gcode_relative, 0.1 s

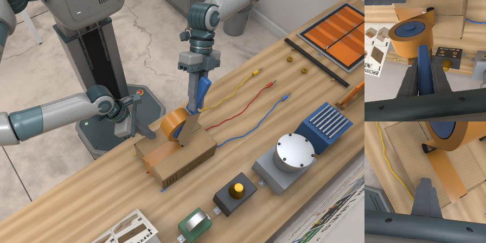R 550 -80 138, 30 41 -86, 81 -59 1, 0. L 629 48 309, 41 -38 -83, 3 91 -41, 22. Base. Camera 981 -294 1053, -39 32 -87, 61 79 2

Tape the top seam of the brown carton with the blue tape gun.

T1 G91 G1 X1.7 Y-1.1 Z-1.1 A-0.4 B0.4 C1.2 S0.0
T2 G91 G1 X0.4 Y10.8 Z-1.3 A-1.6 B0.1 C0.0 S0.0
